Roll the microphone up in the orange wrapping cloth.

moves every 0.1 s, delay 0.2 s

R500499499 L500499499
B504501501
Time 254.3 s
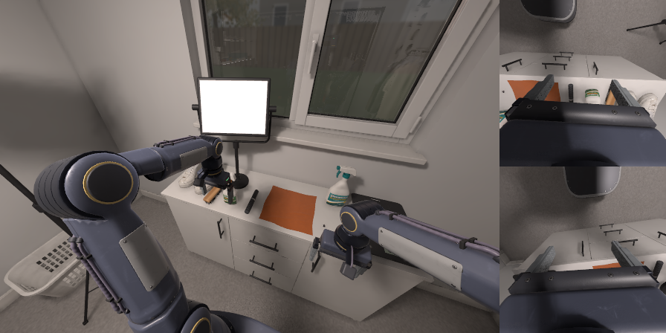C536 R558640308500600500408500540110e576544241 L464628366500600500408500540110e437546296 E523536

B516505502
B531510504
B543514506
B551517508
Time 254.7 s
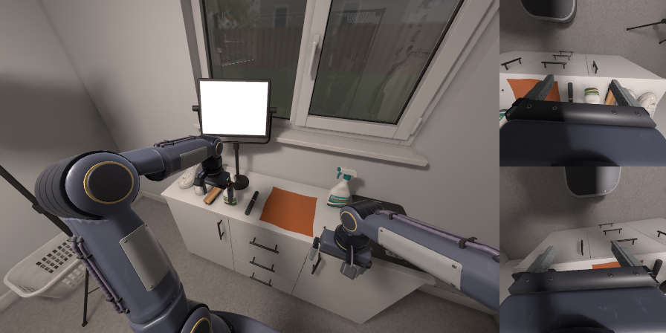C536 R558640308500600500408500540110e576544243 L464627367500600500408500540110e437546298 E523536

B555518508
B553517508
B545514507
B532510505
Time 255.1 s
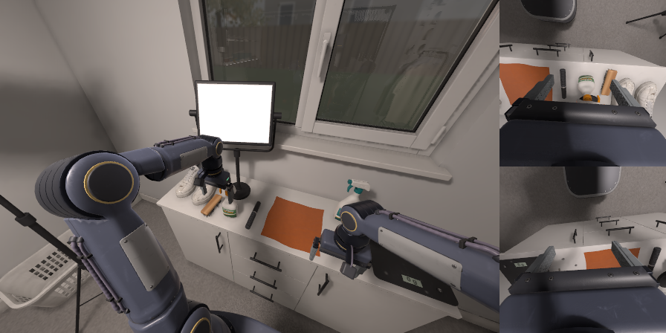C536 R558640308500600500408500540110e576544241 L464628366500600500408500540110e437546296 E523536

B517505502
hold
hold
hold
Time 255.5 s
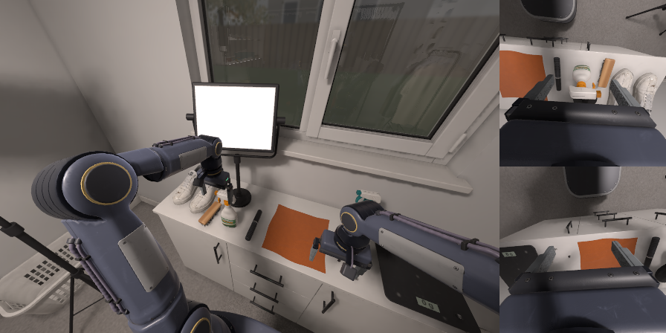C536 R558640307500600500408500540110e576544240 L463628366500600500408500540110e437546295 E523536

hold
hold
R500500499
hold
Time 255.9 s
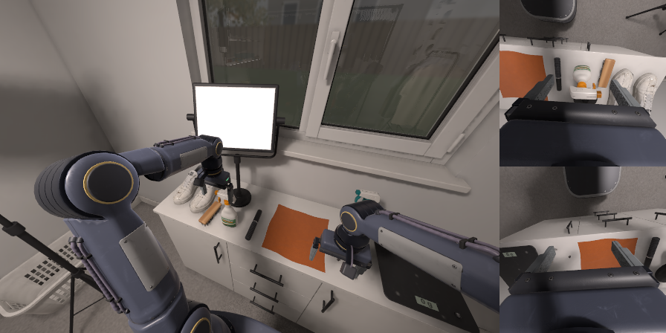C536 R558640308500600500408500540110e576544241 L464628366500600500408500540110e437546296 E523536

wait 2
E497503
E479518
E451542
E425564
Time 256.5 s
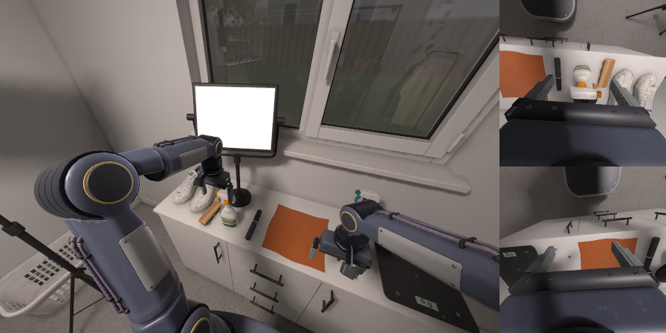C537 R557640309500600500407500538110e576543243 L461627366500600500407500538110e436546295 E522537

E415572
E430560
hold
hold
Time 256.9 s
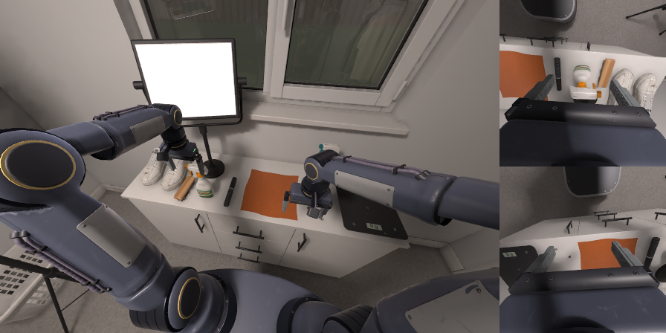C552 R529634326500600500400500507110e568538269 L420622351500600500400500507110e418540276 E504553

hold
hold
hold
hold
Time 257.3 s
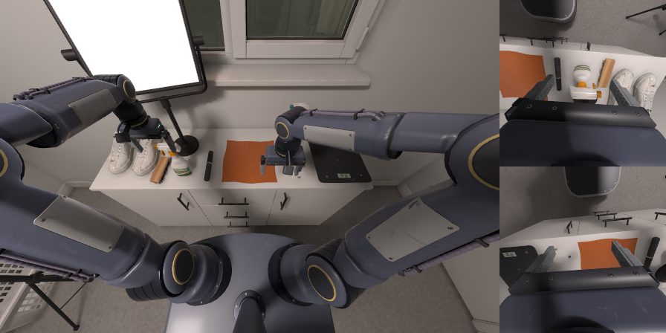C556 R522633329500600500400500501110e565537275 L412621346500600500400500501110e415539271 E500556

hold
R505506507500500500460 L526502510500500500460
R510512516500500500460 L552505521500500500460
R513515521500500500460 L564506527500499500460
R512514520500500500460 L562506526500499500460
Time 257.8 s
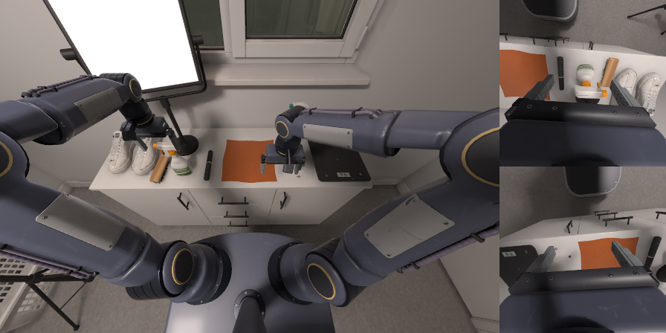C556 R525636334500600500400500501098e564537278 L426622352500600500400500501096e417540276 E500556

R511514518501500500460 L555511524501500500471
R511514518501500500460 L545518524501500500500
R511514519500500500466 L523532524
R511514520 L504546525500499500500
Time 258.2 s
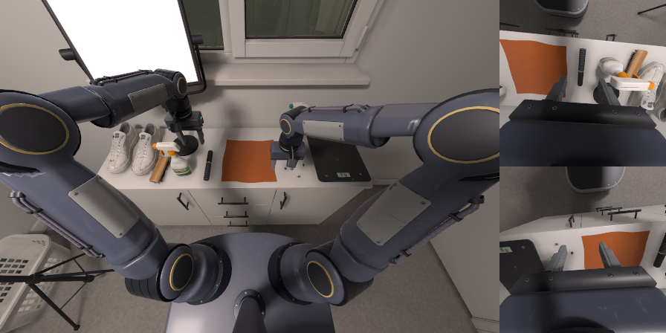C556 R529643342500600500400500501041e563540285 L447629363500600500400500500060e423543291 E500556

R511514519 L490557524
R510513517 L486554522
R507508511501500500500 L488536513
L494513504
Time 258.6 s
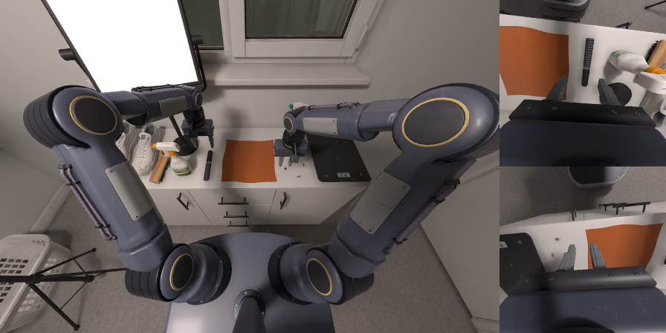C556 R534649350500600499400500501028e562543292 L444651373499600499400499499060e426553306 E500556

hold
hold
hold
hold
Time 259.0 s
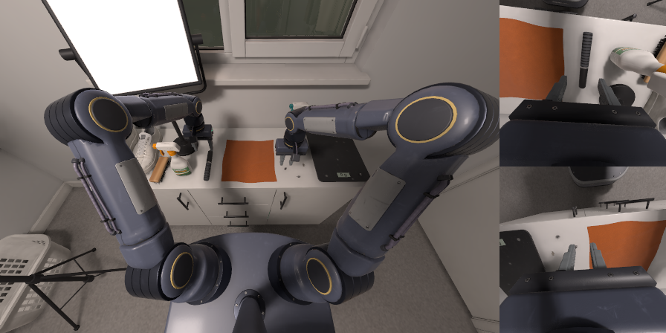C556 R534649350500600500400500501028e562544293 L444652373500600500400500499060e425554308 E500556

hold
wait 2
R500502499 L500501499
R500508499e500509501 L500507499e498509500
R500516499e500518501 L500516499e498518500
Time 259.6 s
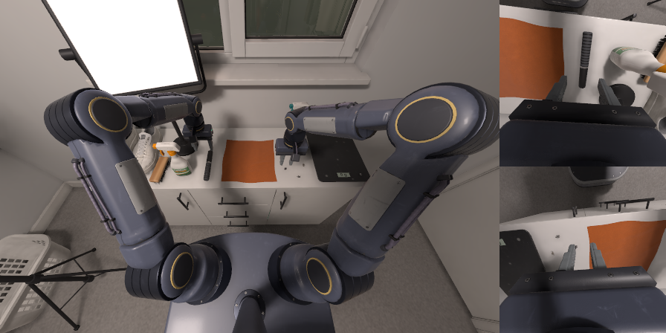C556 R534649350500600500400500501028e562544293 L444652373500600500400500499060e425554308 E500556

R500522499e500523502 L500522499e500523501
R500526499e499523504 L500526499e501524502
R500524499e499522503 L500523499e500522502
R500520499e500521501 L500520499e500521501
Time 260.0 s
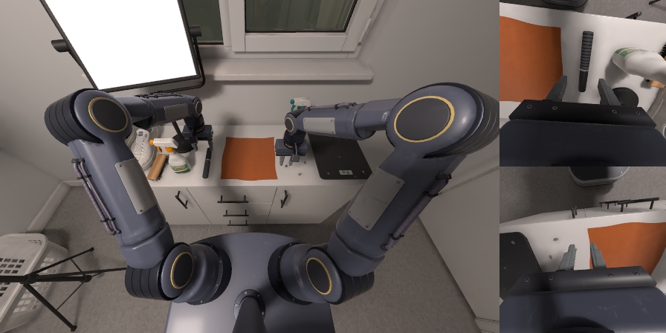C556 R534650350500600500400500501028e562544294 L444654373500600500400500499060e425555308 E500556

R500519499e500521500 L500519499e500521500
R500516499e500521498 L500516499e500520499
Re501514497 L500507499e500514498
R500501499
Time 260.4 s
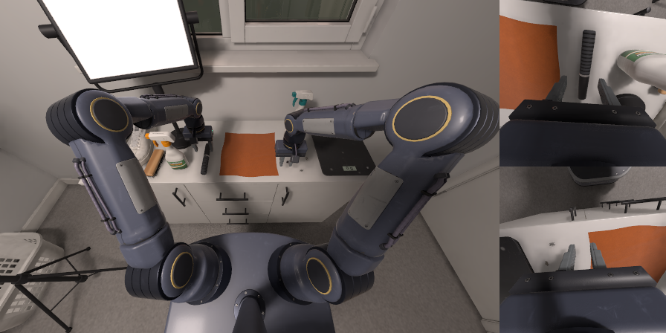C556 R534650350500600500400500501028e562544294 L443653373500600500400500499060e425555308 E500556

hold
hold
hold
L499514499
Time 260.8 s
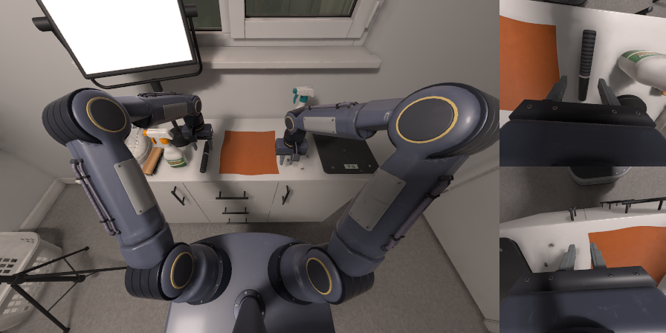C556 R534649350500600500400500501028e562544293 L444652373500600500400500499060e425554307 E500556

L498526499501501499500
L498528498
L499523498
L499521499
